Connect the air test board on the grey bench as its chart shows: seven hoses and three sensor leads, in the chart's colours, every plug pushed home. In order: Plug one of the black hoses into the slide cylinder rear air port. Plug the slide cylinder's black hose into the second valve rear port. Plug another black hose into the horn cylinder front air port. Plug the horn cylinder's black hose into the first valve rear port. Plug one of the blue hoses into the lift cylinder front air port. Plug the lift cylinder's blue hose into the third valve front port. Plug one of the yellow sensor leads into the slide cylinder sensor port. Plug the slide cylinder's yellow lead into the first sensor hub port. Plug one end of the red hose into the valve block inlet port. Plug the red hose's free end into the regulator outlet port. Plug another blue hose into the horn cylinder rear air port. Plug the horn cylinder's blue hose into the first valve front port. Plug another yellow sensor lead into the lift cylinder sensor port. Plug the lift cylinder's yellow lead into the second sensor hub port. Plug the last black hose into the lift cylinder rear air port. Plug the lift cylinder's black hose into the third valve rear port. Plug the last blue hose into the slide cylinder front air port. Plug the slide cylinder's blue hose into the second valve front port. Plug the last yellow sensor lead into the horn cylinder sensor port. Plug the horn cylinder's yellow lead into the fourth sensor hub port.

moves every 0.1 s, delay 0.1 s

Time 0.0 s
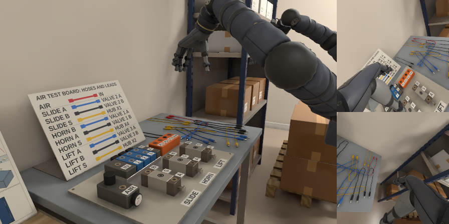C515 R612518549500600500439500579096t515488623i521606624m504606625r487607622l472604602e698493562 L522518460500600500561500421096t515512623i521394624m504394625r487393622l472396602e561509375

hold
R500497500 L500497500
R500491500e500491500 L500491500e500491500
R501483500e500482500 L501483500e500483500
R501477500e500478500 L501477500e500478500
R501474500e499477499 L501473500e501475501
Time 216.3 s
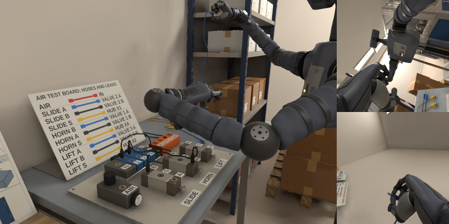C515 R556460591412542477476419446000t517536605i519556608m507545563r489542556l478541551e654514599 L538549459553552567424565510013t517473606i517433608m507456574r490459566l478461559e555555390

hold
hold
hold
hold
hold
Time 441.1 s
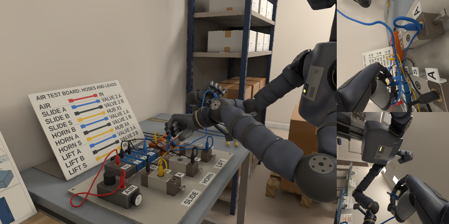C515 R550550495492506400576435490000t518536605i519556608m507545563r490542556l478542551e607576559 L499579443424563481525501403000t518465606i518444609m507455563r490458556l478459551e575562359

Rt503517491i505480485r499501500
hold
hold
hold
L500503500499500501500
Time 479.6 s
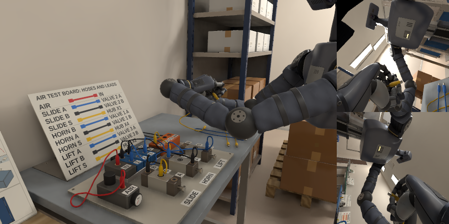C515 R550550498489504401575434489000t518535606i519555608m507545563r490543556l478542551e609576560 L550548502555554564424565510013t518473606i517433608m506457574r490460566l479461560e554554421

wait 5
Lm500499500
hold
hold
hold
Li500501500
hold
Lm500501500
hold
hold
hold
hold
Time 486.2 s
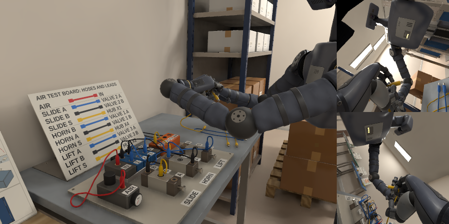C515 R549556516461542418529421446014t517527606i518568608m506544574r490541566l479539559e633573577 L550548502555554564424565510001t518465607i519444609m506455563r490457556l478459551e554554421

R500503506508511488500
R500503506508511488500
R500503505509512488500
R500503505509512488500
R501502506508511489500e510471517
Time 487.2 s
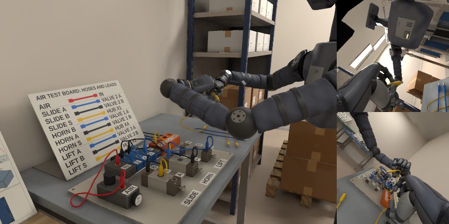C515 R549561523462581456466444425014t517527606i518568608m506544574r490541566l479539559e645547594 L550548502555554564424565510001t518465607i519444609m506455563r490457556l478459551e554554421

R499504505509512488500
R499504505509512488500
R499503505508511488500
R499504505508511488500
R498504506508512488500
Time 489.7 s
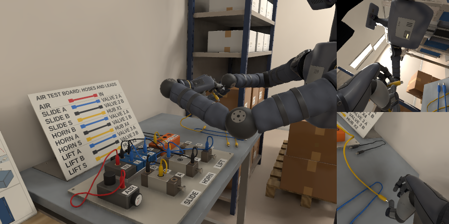C515 R549591557500600500406500535014t517527606i518568608m506544574r490541566l479539559e639545594 L550548502555554564424565510001t518465607i519444609m506455563r490457556l478459551e554554421

hold
hold
hold
hold
R500508500
R499516500
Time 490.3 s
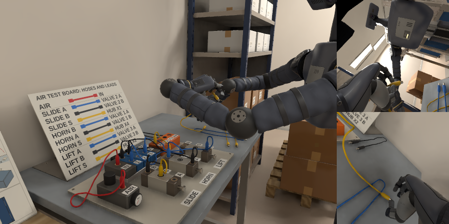C515 R549595557500600500406500535014t517527606i518568608m506544574r490541566l479539559e639547594 L550548502555554564424565510001t518465607i519444609m506455563r490457556l478459551e554554421

R499519499
R499518499e499504498
R499511500
hold
hold
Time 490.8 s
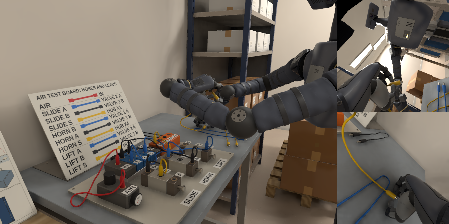C515 R548604557500600500406500535014t517527606i518567607m506544574r490541566l479539559e639549593 L550548502555554564424565510001t518465607i519444609m506455563r490457556l478459551e554553421

Rt500504500i500496500
Rt500505500
Ri500495500
Ri500496501
Ri500496501
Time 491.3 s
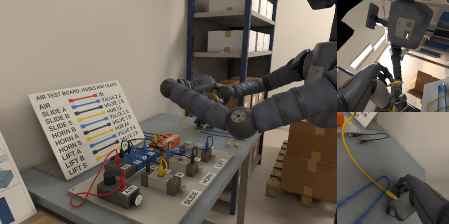C515 R548604557500600500406500535007t517531606i518563607m506544574r490541566l479539559e639549593 L550549502555554564424565510001t518465607i519444609m506455563r490457556l478459551e554553421

Rt500501500i500495500
Rt500502500i501495500
Rt500503500i501495500
Rt500504500i501495500
Rt500503498i500497498
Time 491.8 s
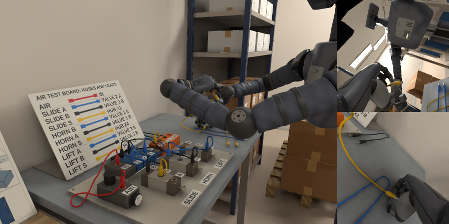C515 R548604557500600500406500535002t517533607i519558608m506544574r490541566l479539559e639549593 L550548502555554564424565510001t518465607i519444609m506455563r490457556l478459551e554553421

Rt502511493i502490493m500500497r500500498l500500498
Rt503518489i504484488r500500497l501500497
R500498500t503519488i504483488m500500497 L500499499500499500500
R500485500498499502500t502519489i503481488m500500497r500500497l501501497 L498500496499495502500
R500470500494498503500t502518490i504481488m500500497r500500497 L496502491498490504500
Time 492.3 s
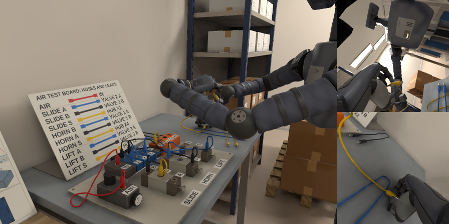C515 R548603557500600499406500535000t518536604i519556607m506544571r490540563l479539557e639549593 L549548502554554565424564509001t518465607i519444609m506455563r490457556l478459551e554554421

R500462499491496504500m500500497l500500498 L495502487497486505500e500508466
R498459496489495505500m500500497r500500497l500500498 L495502485496484506500e501507461
R495463492486495505500 L494502485496483506500t503482490
R493470488485494506500m500500497r500501497l500501498 L494503486496483506500
R492476485485494507500 L493503487496484506500
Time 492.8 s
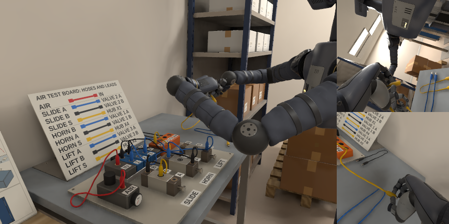C515 R546583554492597479404498527000t517536605i519556607m506544566r490540559l479540553e644539597 L545550496527564572419555482001t518465607i519444609m506455563r490457556l478459551e555558403

R491478484484494507500m500500497r500501498l500501498 L493503486496484506500
R491479484484493506500 L494502486496483506500
R491479484484493506500 L495503487496483506500t502482489i504518487
R490479484484494507500t503518490i504481487m500501499r499501499l500501499 L494503487496483506500e507497469
R490479484484494507500 L494503487496483506500e507494470
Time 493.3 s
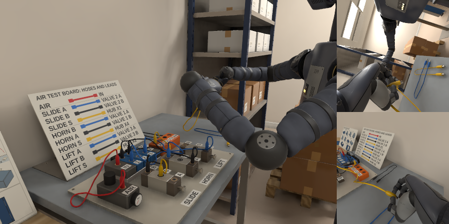C515 R541570544485585450402492516000t517536605i519556607m506544563r490542557l478541551e646537597 L541552488496571570424543452001t518465607i518444609m506455563r490457556l478459551e558559386

R490480483484494507500 L494503487496484506500
R490480483484494507500 L494503488496484506500
R491480483484494506500 L494503488496483506500
R491480483484494506500 L494503488496483506500
R490479483484494507500 L494504488496483506500
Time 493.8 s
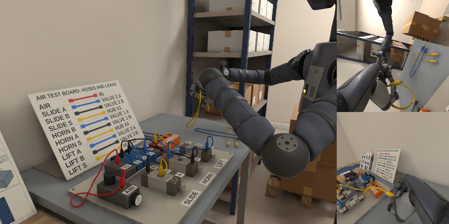C515 R535558533483564425402483509000t517536605i519556607m506545563r490542556l478542551e643542596 L536554481466574558439530426001t518465607i518444609m506455563r490457556l478459551e562556371

R489480483485494507500 L493504488496483506500
R490481482485494507500 L493504488496484506500
R490480482484493507500 L493504488496484506500
R490480483484493506500 L493504489495483506500
R489481482484494506500 L493504489495483506500
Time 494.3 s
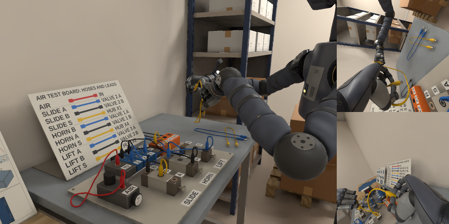C515 R530546523486537408404472503000t517536605i519556607m506545563r490542556l478542551e634555589 L531556474442572538463518409001t518465607i518444609m506455563r490457556l478459551e566553363

R489481482484494507500 L493503489496483507500t502480488i505520486
R489480482484494507500e478524475 L493504489496483507500
R490480481485494506500 L493505489496483506500t502478486i505521484
R490481481485494506500 L492507489496483506500i505522483
R491484484486495505500 L493518491496486506500
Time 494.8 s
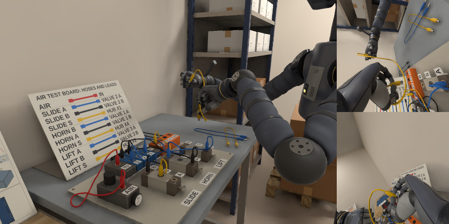C515 R524533513495507400408461502000t517536605i519556607m506545563r490542556l478542551e622569576 L526559466426566510493508401001t518465607i518444609m506455563r490457556l478459551e567556364

R493487488489496504500 L495529493496489504500
R496493493494498503500 L497533496498493503500
R499497498 L499534498
L501532499
L501527500499500500500
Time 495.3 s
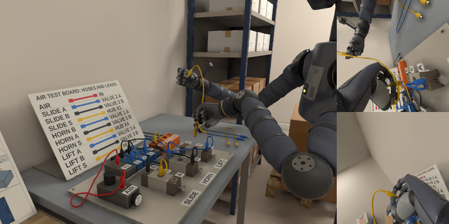C515 R521528508500493400410456503000t517536605i519556607m506545563r490542556l478542551e615575566 L524575463422562497507504400001t518465607i519444609m506455563r490457556l478459551e572565365

L500516500
L500505500500500500500
Rt504518491i505481486r500501500
hold
L500500500
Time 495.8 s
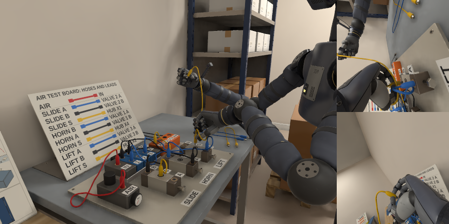C515 R521528508500493400410456503000t517536605i519556607m506545563r490543556l478542551e615575566 L524580463422562496507503400001t518465607i519444609m506455563r490457556l478459551e575568365

L501504500500500501500
L501508499
L501509499
L500508499
L500505499
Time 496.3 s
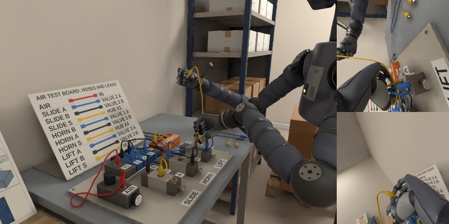C515 R521528508500493400410456503000t518536605i519556607m506545563r490543556l478542551e615575566 L524583463421562497507504400001t518465607i519444609m506455563r490457556l478459551e577569364

L500503499500500500500
hold
hold
L500503499
hold
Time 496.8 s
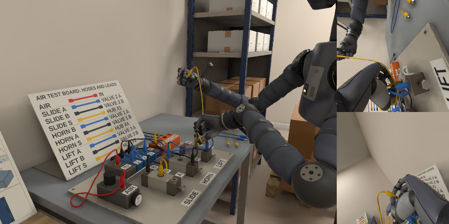C515 R522528508500493400410456503000t518536605i519556607m506545563r490543556l478542551e615575566 L524584463421561497507504400001t518465607i519444609m506455563r490457556l478459551e577569364

hold
L500504499
L500505499
L499506499
L499506499
hold
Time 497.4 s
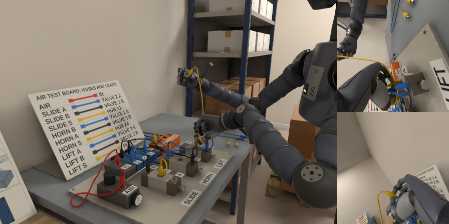C515 R522528508500493400410456503000t518536605i519556607m506545563r490543556l478542551e615575566 L524584463421561497507504400001t518465607i518444609m506455563r490457556l478459551e578569364

hold
hold
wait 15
Rt504518491i505481485
hold
hold
